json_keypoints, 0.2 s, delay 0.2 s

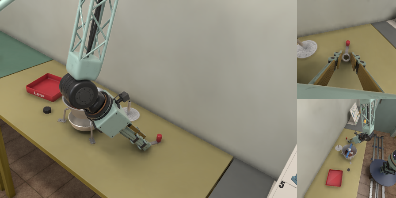R 708 -71 32, 59 -31 -75, -47 -88 -1, 36. Camera 71 -470 714, 71 44 -55, 59 -80 12
{"arm": {"points": [637.7, -33.8, 121.4, 721.5, -46.3, 32.1, 695.3, -95.3, 31.6]}}

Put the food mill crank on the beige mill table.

{"arm": {"points": [637.6, -33.8, 119.5, 726.2, -37.4, 30.2, 690.6, -104.1, 29.6]}}
